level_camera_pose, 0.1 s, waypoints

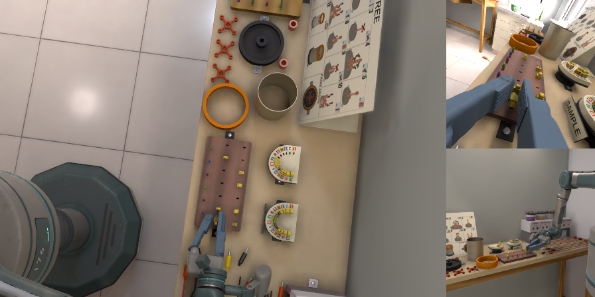R 5 1256 -9, 10 34 93, 99 -6 -9, 12. Base. Camera 1301, 1 99 13, 100 -1 0
R501814248510534593599494491012 B500500500

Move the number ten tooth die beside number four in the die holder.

R501817248511534593599494490011 B500499500
